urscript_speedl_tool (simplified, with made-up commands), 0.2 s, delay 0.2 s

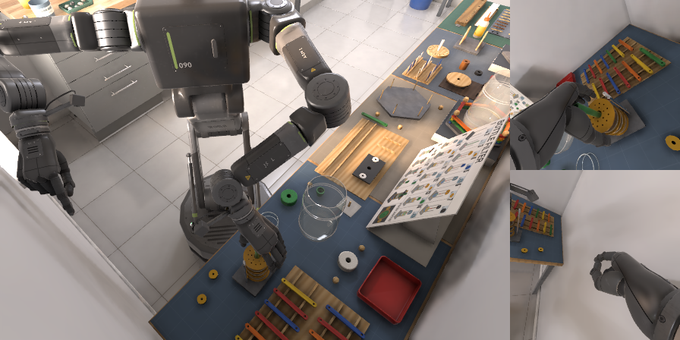R -433 581 388, 5 98 -17, 30 -17 -94, 0, tips 32 78 95, 29 110 122, 6 40 64, -10 37 59, -22 37 54. L -5 774 317, 0 100 0, -76 0 64, 86, tips 15 4 125, 21 -97 126, 4 -98 125, -13 -98 122, -28 -98 106. Base. Camera 893, -1 79 61, 100 2 0

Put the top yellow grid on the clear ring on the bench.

right: speedl(in_tool([0.000, 0.000, 0.000, 0.00, 0.00, 0.00]), a=5)
right: rq_move(255)
right: set_thumb([0.000, 0.000, 0.000])
right: set_index([0.000, 0.000, 0.000])
right: set_middle([0.000, 0.000, 0.000])
right: set_ring([0.000, 0.000, 0.000])
right: set_little([0.000, 0.000, 0.000])
left: speedl(in_tool([0.000, 0.002, 0.002, 0.00, 0.00, -0.02]), a=5)
left: rq_move(84)
left: set_thumb([0.001, -0.009, 0.001])
left: set_index([0.000, 0.005, 0.000])
left: set_middle([0.003, 0.001, 0.000])
left: set_ring([0.000, 0.017, 0.000])
left: set_little([0.001, 0.007, 0.002])
set_base([0.000, 0.000, 0.00])
